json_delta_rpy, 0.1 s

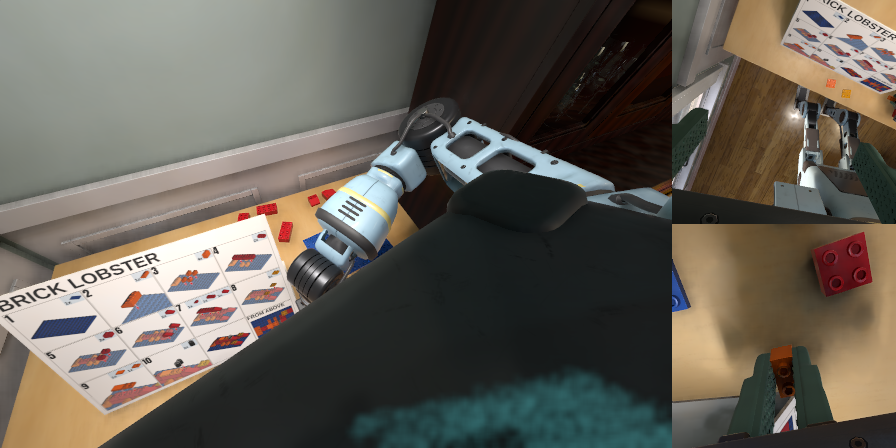R 300 -106 37, 0 0 -100, -100 9 0, 14. L 371 332 633, 0 0 -100, 0 -100 0, 110. Base. Head -35 54. Camera 150 -42 610, 48 -34 -81, -58 -82 0

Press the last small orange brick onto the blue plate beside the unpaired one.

{"right": {"position": {"x": 0.1, "y": -0.2, "z": 21.9}, "rotation": {"roll": 0.0, "pitch": 0.0, "yaw": -1.4}, "grip": 0.00}}
